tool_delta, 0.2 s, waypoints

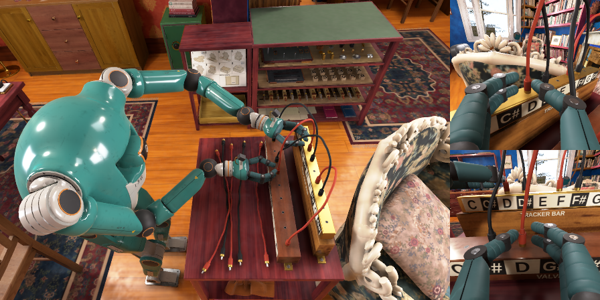R 124 795 580, 100 6 -2, -2 -1 -100, 18, tips 0 -18 145, 12 17 146, -12 17 146. L 235 712 645, 84 5 -54, -54 2 -84, 18, tips 0 18 145, 12 -17 146, -12 -17 146. Base. Camera 888, -5 76 65, 100 6 0

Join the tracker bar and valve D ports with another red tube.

R504500477502496498503t500499500i500502500m500502500 L500502455490489507504t500503500i500498500m500498500 B500500500
